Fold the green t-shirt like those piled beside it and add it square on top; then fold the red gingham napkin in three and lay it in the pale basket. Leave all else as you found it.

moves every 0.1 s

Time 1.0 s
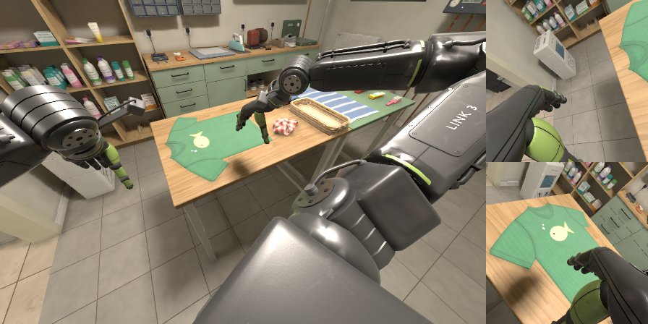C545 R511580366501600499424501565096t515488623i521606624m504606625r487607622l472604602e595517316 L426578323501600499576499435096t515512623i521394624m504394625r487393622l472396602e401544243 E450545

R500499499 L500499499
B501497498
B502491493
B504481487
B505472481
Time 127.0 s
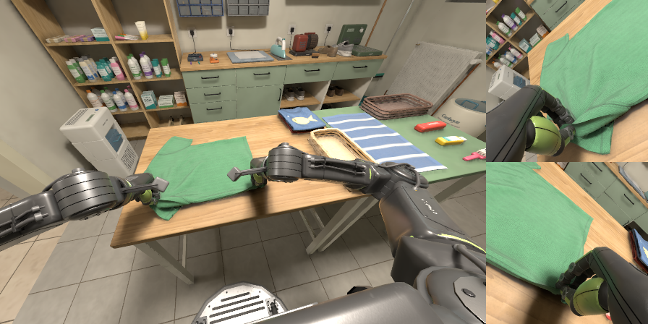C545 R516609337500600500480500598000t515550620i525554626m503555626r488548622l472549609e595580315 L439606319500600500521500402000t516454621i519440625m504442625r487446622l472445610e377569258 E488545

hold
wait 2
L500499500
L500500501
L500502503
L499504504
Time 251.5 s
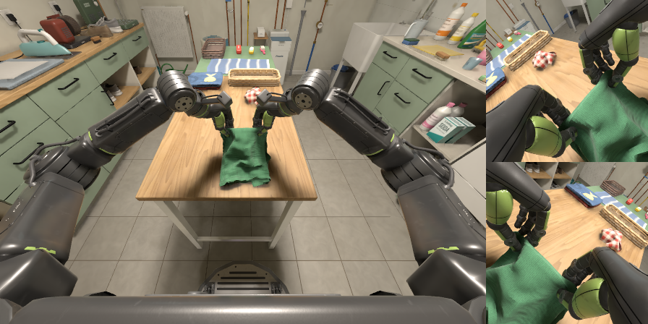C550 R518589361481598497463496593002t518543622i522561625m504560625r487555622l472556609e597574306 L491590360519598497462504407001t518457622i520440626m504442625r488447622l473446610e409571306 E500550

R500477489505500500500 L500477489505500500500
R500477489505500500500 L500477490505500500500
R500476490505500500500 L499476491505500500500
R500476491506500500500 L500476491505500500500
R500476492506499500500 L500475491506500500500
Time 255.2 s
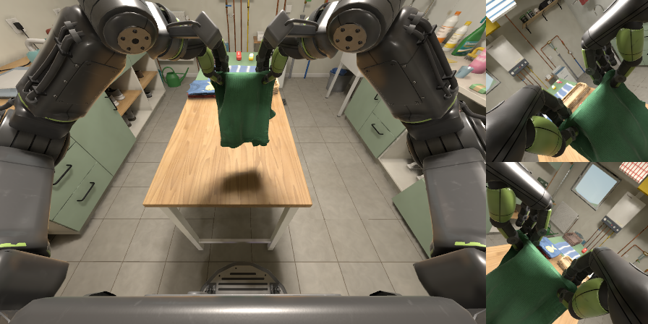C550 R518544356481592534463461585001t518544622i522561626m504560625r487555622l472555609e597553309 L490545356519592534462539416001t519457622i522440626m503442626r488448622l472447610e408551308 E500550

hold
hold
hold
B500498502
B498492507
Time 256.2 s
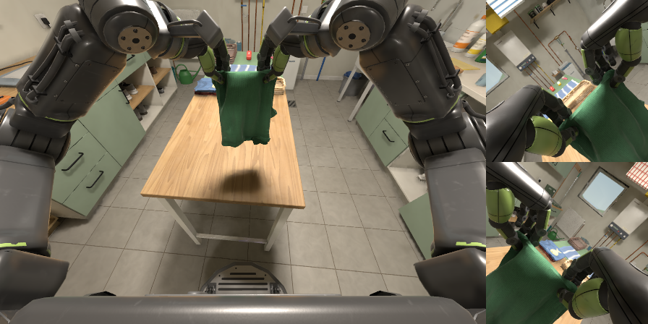C550 R518543356481592534463461584001t518544622i522561626m504560625r487555622l472555609e598553309 L491544356519592535462540416001t519457622i522440626m503442626r488448622l472447610e409551309 E500550

B491444547
B491441550
B491438552
B491437553
L501499500 B491437553
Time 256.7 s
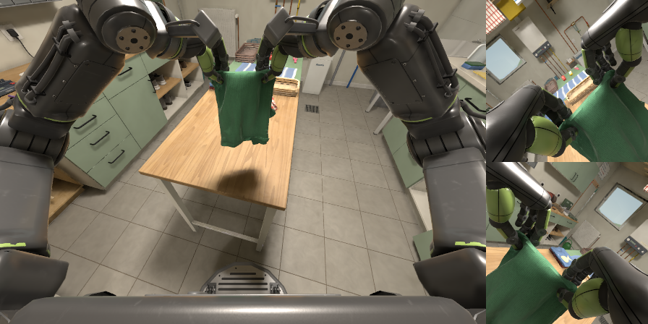C550 R518544356481592534463461584001t519544622i522561626m504560625r487555622l472555609e597553309 L490544356520592535462540416001t519457622i523440626m503442626r488448622l472447610e408551308 E500550

B491439550
B492444547
B492450542
B493456537
B494463531
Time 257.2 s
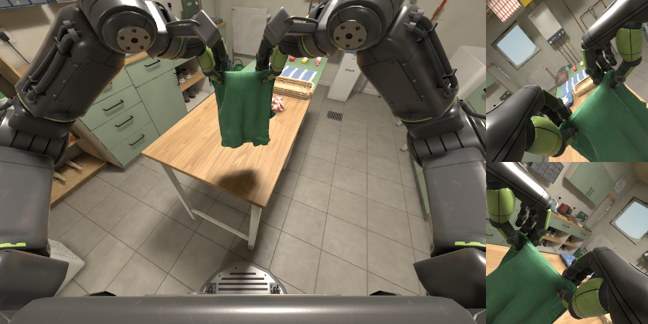C550 R517544357481592534463461584001t519544622i522561626m504560625r487555622l472555609e597553310 L490544357519592534462539416001t519457622i523440626m503442626r488448622l472447610e408551307 E500550

B495472524
B497482515
B499492507
B500495505
B501491511
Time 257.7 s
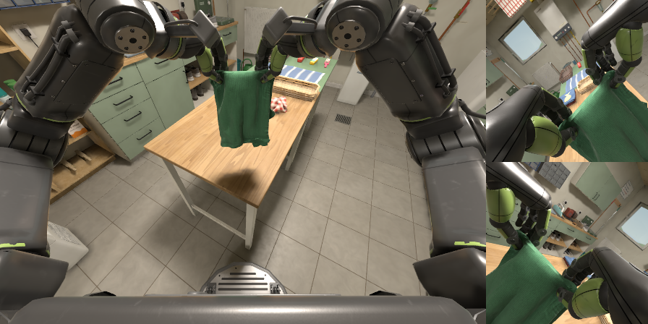C550 R517544356481592534463461584001t519544622i522561626m504560625r487554622l472555609e596553309 L490544356519592534462539416001t519457622i523440626m503442626r488448622l472447610e407551308 E500550

B502483522
B503475533
B505466543
B506459551
B508454559
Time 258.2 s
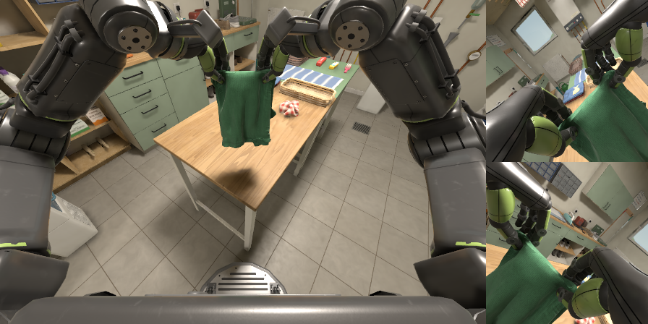C550 R518543356481592534463461584001t519544622i522561626m504559625r487554621l472555609e598553309 L491544356519592535462539416001t519457622i523440626m503442626r488448622l472447610e408551309 E500550

B509450565
B510446571
B510443575
B511441576
Ri498479492 B511440577
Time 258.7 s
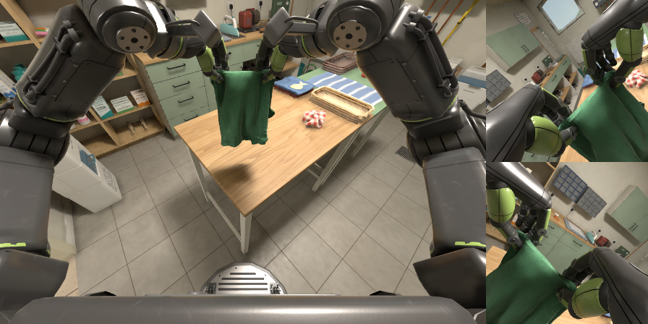C550 R518544357481592534463461584001t520544622i522561626m504559625r487554621l472555609e597553310 L490544357519592535462540416001t519457622i523440626m503442626r488448622l472447610e408551309 E500550

B511440577
B511442575
Rm501490496r500499500 B510445572
B509449567
B508454560
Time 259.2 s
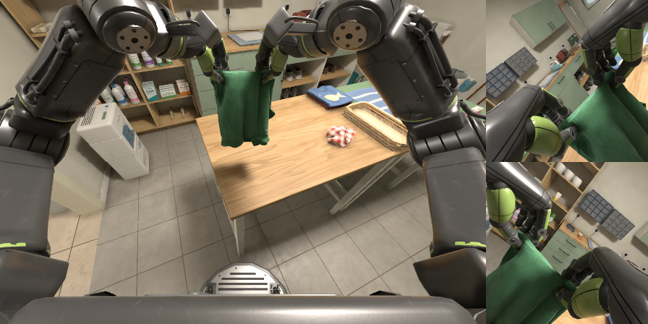C550 R517544357481592534463461584001t521544622i523561626m504558625r487553621l472555609e596553309 L490544357519592534462539416001t518457622i523440626m503442626r488448622l472447610e407551308 E500550

Rt499526486 B507459553
B505465544
B504472535
Rl500499500 B503481525
B502489515
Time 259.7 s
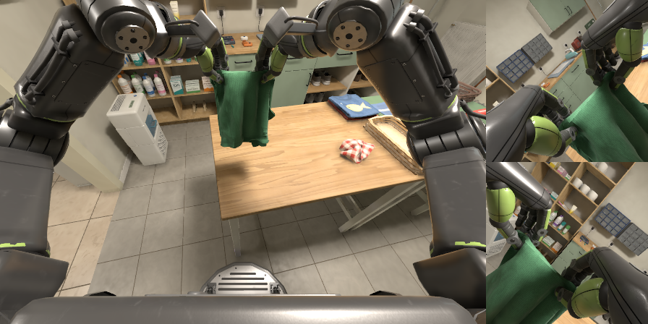C550 R517544356481592534463461584000t522544622i523561626m504558625r487553621l472555609e596553309 L490544356519592535462539416001t518457622i523440626m503442626r488448622l472447610e406551308 E500550

hold
B500497501
B501492500
B502485502
B503479502
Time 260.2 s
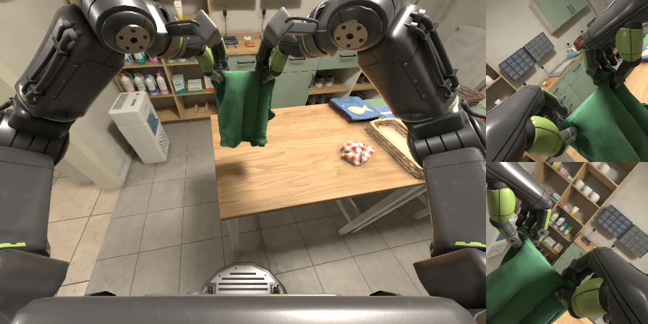C550 R518543356482592534463461584000t522544622i523561626m504558625r487553621l472555609e599553309 L491544356520592535462540416001t518457622i523440626m503442626r488448622l472447610e409551308 E500550

B503474503
B504470504
B505465505
B506460505
B507456505
